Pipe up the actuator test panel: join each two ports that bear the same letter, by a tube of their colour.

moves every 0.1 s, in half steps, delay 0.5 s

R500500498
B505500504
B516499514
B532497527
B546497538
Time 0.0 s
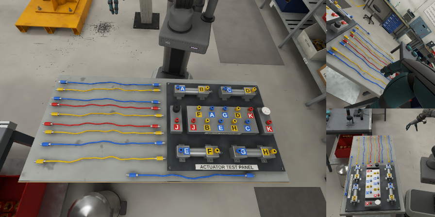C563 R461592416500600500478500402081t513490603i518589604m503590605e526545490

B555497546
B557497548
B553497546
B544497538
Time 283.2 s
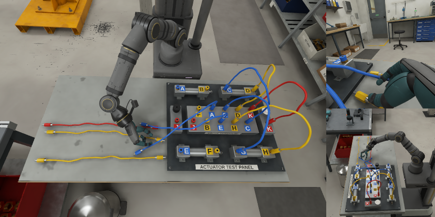C563 R497654293579562499499500400011t513522604i513557605m506536562e491592382

R528522503500510500500
R514510499
R506504500
hold
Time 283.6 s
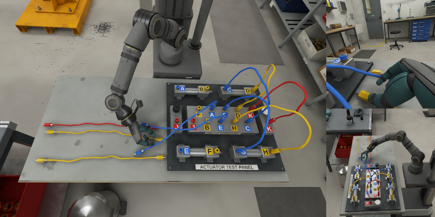C563 R501657294578562492489500401011t513522604i513557605m506536562e493588385

Rt500502500i500497500
Rt500504500i500495500
Rt500504500i501494500
Rt500504500i501494500
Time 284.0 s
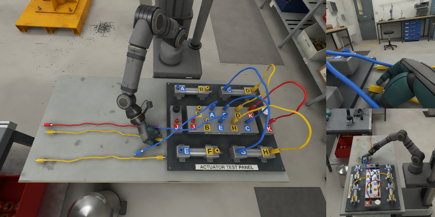C563 R506661294578561486483499401011t513522604i513557605m506536562e494587385

Rt500503500i501494500
Rt500499500i500498499
Rt501510497i502489496m500500499
Rt502520492i504480490m500500497
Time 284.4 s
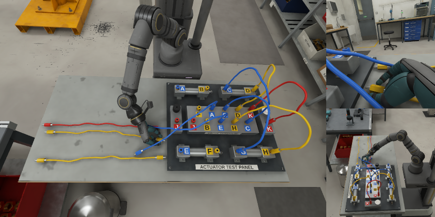C563 R506661294578561486483500401007t513525604i513553606m506536562e494587385

R500498500t503528488i505474486
R500492500m500500497
R500480500i505475487m500500497
R500454500
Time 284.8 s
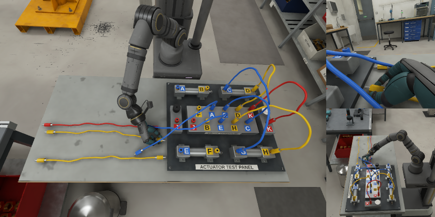C563 R506661294578561486483499401005t513525605i513549605m506537562e494587385

R500432500m500500497
R500424500
R500436500
R500460500t504527488i505474486m500500498
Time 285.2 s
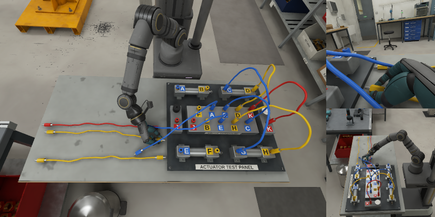C563 R506660294578561486483500401002t512528604i514548605m506537559e494586386

hold
hold
Rm500501499
hold
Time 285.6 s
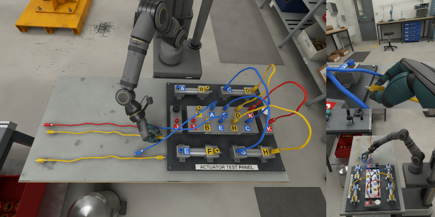C563 R506649294578562486483499401002t512528604i514548605m506537555e497581389

R500494500
R500472500500498502500
R498444502500496504500
R496414508502488512500
R493394514503478518500
R491382522503468528500
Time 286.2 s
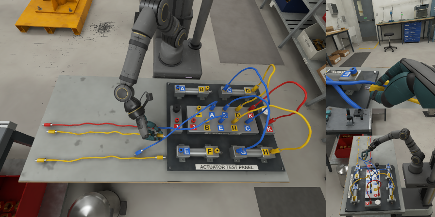C563 R506646295578562486483499401002t512528604i514548605m506538553e498581390

R491380528501462534500
R497382530499460538500
R503386530495460540500
R515390521494462542500
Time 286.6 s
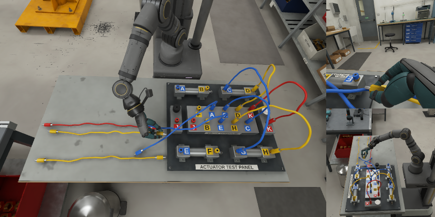C563 R506636295576565490488499401002t512528604i514548605m506538553e501577393

R524398513490464544500
R530414501487468540500
R528430491485472537500
R522450487487476528500
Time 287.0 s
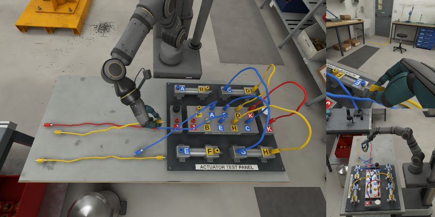C563 R504615301561579506510499401002t512528604i514548605m506538553e504575395

R516466487489482522500
R508482492492488512500
hold
R500498498
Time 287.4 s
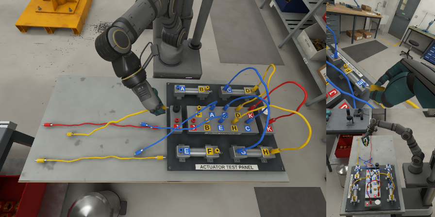C563 R508598303537592511531499405002t512528604i514548605m506538553e507576392

hold
hold
hold
hold
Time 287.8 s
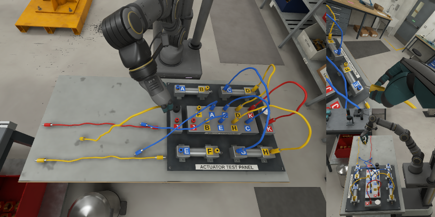C563 R510593301524597508541497409002t512528604i514548605m506538553e507578389

B496505500
B488515500
B478525500
B471534500
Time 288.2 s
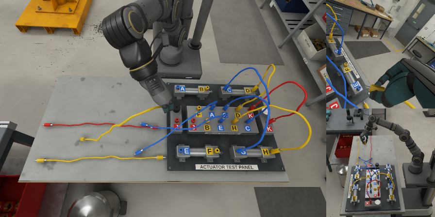C563 R510593301524597508542497409002t512528604i514548605m506538553e507578389

B465541499
B461547499
B459549500
B459549500
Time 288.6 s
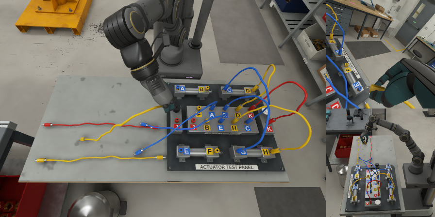C563 R513593303524597508542497409002t512528604i514548605m506538553e513578393

B461546500
B465541499
B471534500
B479525500
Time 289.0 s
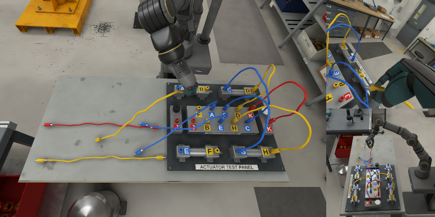C563 R531593319524597508541497409002t512528604i514548605m506538553e532578409

B488515500
hold
hold
hold
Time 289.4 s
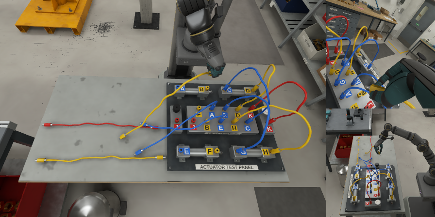C563 R550593335524597508541497409002t512528604i514548605m506538553e550578424

hold
hold
hold
hold
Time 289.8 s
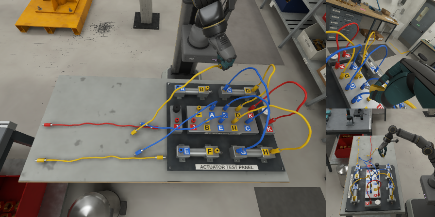C563 R556593339524597508541497409002t512528604i514548605m506538553e553578427

hold
R502504504494492508500
R504512508489482516500
R509524518481472527500
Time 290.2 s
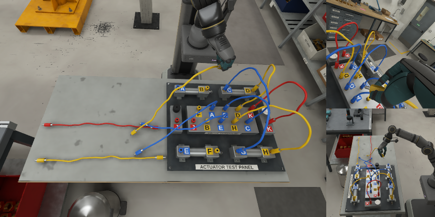C563 R556593339524597508541497409002t512528604i514548605m506538553e553578427

R513536524475464531500
R515550531467460535500
R519560537463456535500
R520570541461456535500
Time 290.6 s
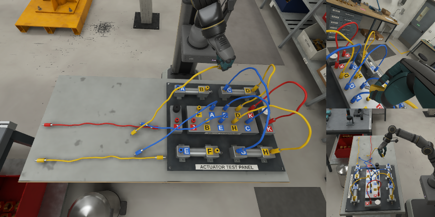C563 R556593339521597507544496410002t512528604i514548605m506538553e554577428

R520578543461456533500
R518582541459458532500
R516584541459458530500
R513582538457458530500
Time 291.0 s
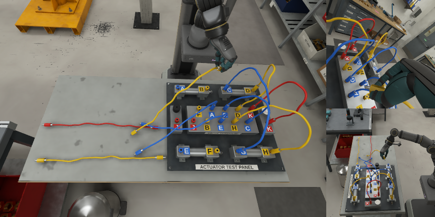C563 R557600343503600493563493423002t512528604i514548605m506538553e559570440

R511580534457460528500
R509578528461464521500
R505576522467468517500
R502572512476478511500
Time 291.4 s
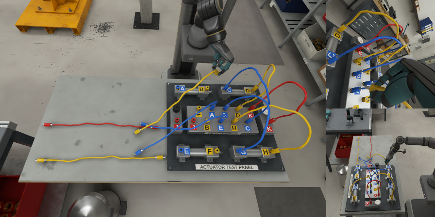C563 R560613349489594467582490444002t513528604i514548605m506538553e565566453

R502564506484486507500
R500542502
hold
hold
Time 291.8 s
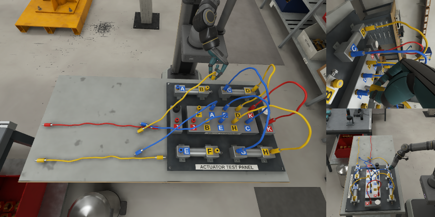C563 R562627354486580442594492467003t513528604i514548605m506538553e567565458

hold
hold
hold
R500504498498500502500
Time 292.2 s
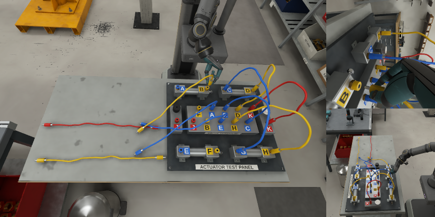C563 R563637355488574433597493475003t513528604i514548605m506538553e566566455

R502508496496500502500
R502510496496500502500
R500508498
R500506500
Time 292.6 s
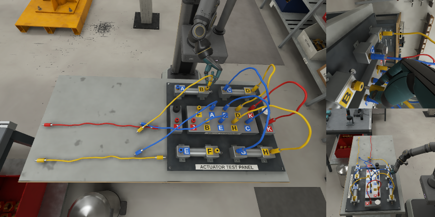C563 R563637355488574433597493476003t513528604i514548605m506538553e565566455

R500506500
R500510500
R500512500
hold
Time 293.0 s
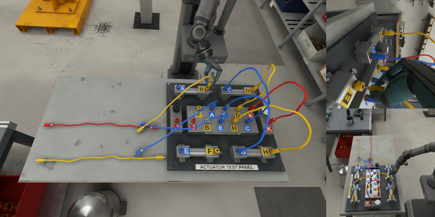C563 R563638355487572432597494476003t513528604i514548605m506538553e565566455

R498510498
hold
hold
hold
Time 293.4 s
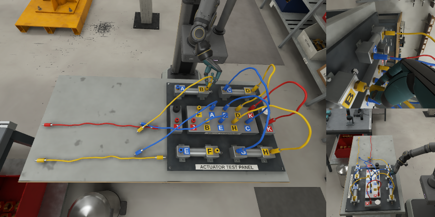C563 R563639355487572432597494476002t512528604i514548605m506538553e565566455

R498500498
R498494498
R498492498
R496494500
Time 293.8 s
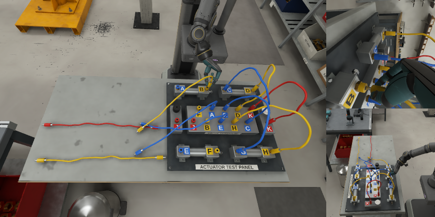C563 R563640355487572432597494476002t511528604i513548605m506538553e565566454

hold
R498502500
hold
R500506498
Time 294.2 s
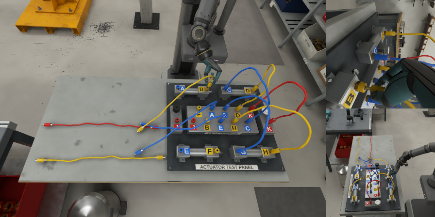C563 R563639355487572432597494476002t512528604i514548605m506538553e565566455

R500508498
R500512500
hold
hold
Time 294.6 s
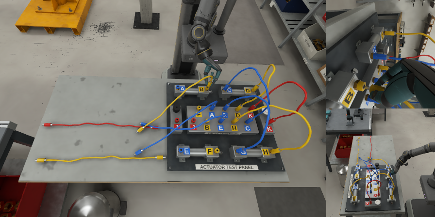C563 R563639355487572432597494476003t512528604i514548605m506538553e565566455

R498504498
hold
hold
hold
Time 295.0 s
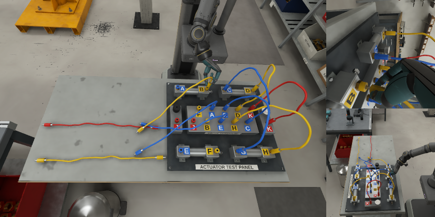C563 R563640355487572432597494476002t512528604i514548605m506538553e565566454

hold
R498508496
R496512496
R496516496
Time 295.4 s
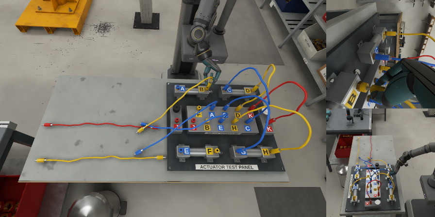C563 R563640355487572432597494476002t511528604i514548605m506538553e565566454

R494518498
hold
R496512498
hold
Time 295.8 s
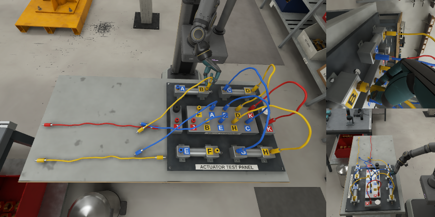C563 R563640355487572432597494476002t511528604i514548605m506538553e565566454

hold
hold
hold
R496506496t506523491i504477489
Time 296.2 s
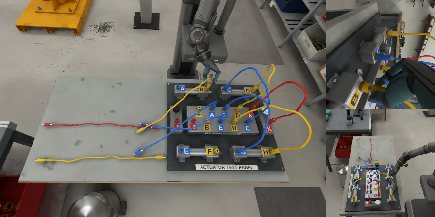C563 R563642355488572432597494476002t510528604i513548605m506538553e564566453

R498500496t503510497i502490496
R498494498502500504500t500499500i499500500
R500486500504500506500t499499500i499501500
R502476504506500508500t499498500i499501500
R502470506508500508500t500499500i500501500
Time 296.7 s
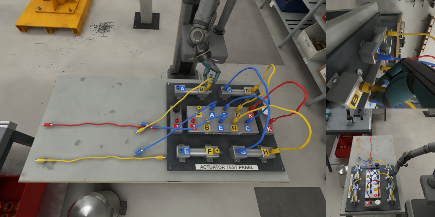C563 R563642355488572432597494476002t510528604i514548605m506538553e564566453

R500474504t500497499i500503499
R498480496t500497499
Rt500498500i500503500m500500501
Rt501499501m500501503
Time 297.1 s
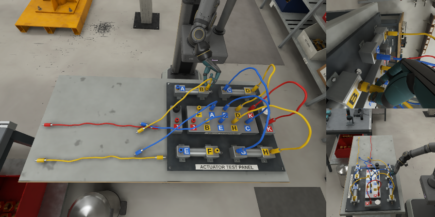C563 R563640355486573433597497476006t510526604i513551606m506538553e566566455

Rt502500501i500502501m500499505
Rm500499503
Rm499499505
hold
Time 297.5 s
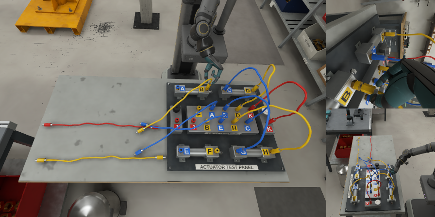C563 R563636356484574435597500476010t510523603i513553605m506538553e567565457

Rm500500504
hold
hold
Rt501500500
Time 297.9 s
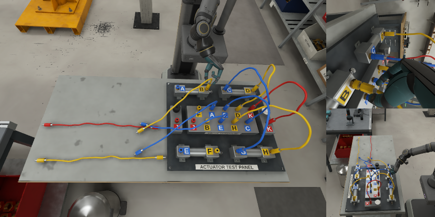C563 R563636356484574435597500476011t512523604i513555606m506537558e567565457

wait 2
R496498494
R494496492t500503500i500496500
R494496492t500505500i500494500
Rt500505500i500493500
Rt500505500i501493500
Rt500504500i501493500
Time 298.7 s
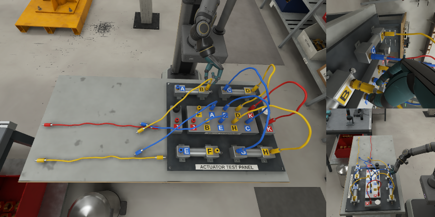C563 R563636355484574435597500476011t513523604i513555606m506537562e566565457

Rt500504500i501496499
Rt500501500i500496499
R500504498t501510497i502487496m500500499
R500508500t502519493i504478491m500500497
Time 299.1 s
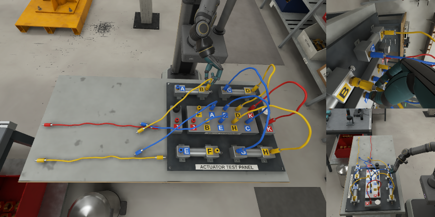C563 R562635355484574435597500476002t513528605i513549606m506537562e566565456

R500512500t503525489i506473486
R498516500t503525489i506473486m500500497
R498518500m500500497
R498520500t503525489
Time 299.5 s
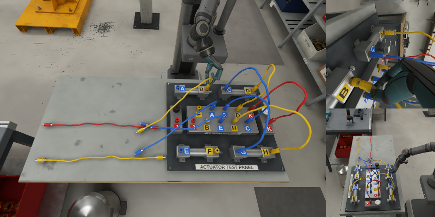C563 R562635355484574435597500476000t513529605i513546606m506537562e566565456

R498520498m500500497
hold
hold
Rm500500498
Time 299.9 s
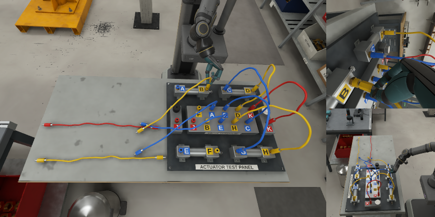C563 R562636355484574434597499476000t512530604i514544606m506537558e566565456

hold
hold
Rm500501499
hold
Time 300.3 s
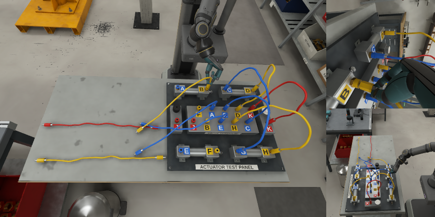C563 R562636355484574434597499476000t512531604i514545606m506537555e566565456

hold
hold
hold
hold
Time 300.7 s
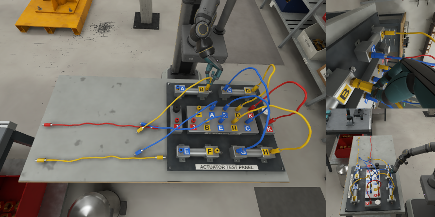C563 R562636355484574434597499476000t512531604i514545606m506537553e566565456

hold
hold
R498520498
R498524496
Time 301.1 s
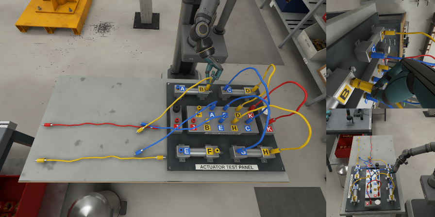C563 R562636355484574434597499476000t512531604i514545606m506538553e566565456

R498528496
R498526496
R496524498
R494528496
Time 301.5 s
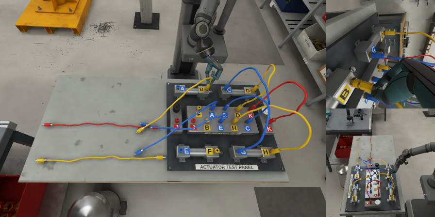C563 R562636355484574434597499476000t512531604i514545606m506538553e566565456

hold
R494526498
R496514498
R498502498
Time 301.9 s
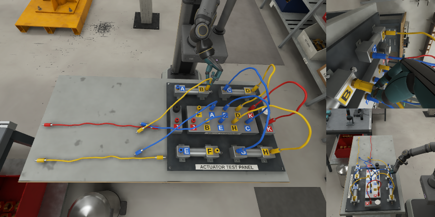C563 R563637355484573434597499476000t511531604i514545606m506538553e566565455

R498494498
R498486498
R498486500
hold
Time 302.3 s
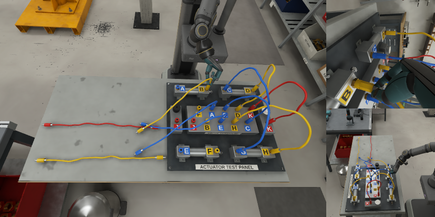C563 R563637355484573434597499476000t511531604i514545606m506538553e566565455

hold
hold
R500500500
hold
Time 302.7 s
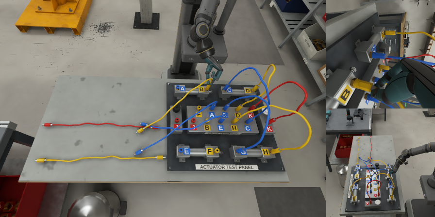C563 R562636354484575435597500476000t514531604i514545606m506538553e566566456

R500500502
hold
hold
Rt501519492i504478490m500500501
Rt500506497i501494497m500499504
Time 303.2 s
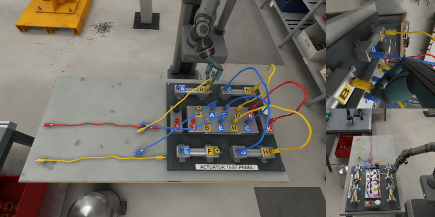C563 R562636354484574435597500476000t514532604i514544606m506538553e566565456

Rt499494500i499508500m500499507
Rt499491500i499512499m500500505
Rt499490500i499513499m500500503
Rt500494500i500508500m500500502
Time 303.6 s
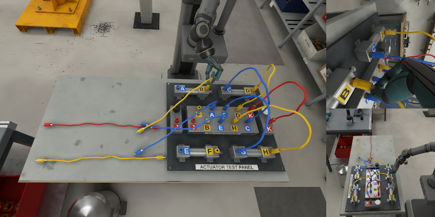C563 R562636354484574435597500476000t514531604i514545606m506538553e566565456

Rt500498500i500502500
R498500500m500500502
R502484510t500501500
R505462524
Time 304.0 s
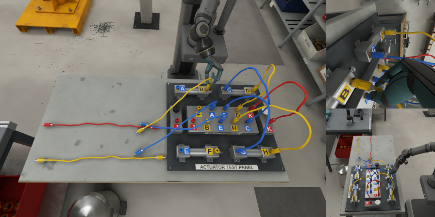C563 R563636355484574435597500476010t513523604i513554605m506537559e566565456

R499434534502506500500
R489414536506512498500
R469406519506522498500
R450408498506532498500
